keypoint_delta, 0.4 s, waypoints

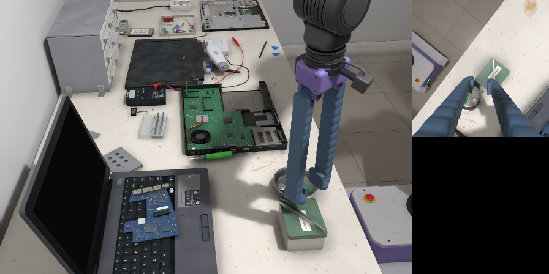R 207 641 639, 6 100 5, -82 7 -57, 40. Camera 748, -1 62 78, 100 2 0

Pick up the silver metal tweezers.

R502500446485506494491497485
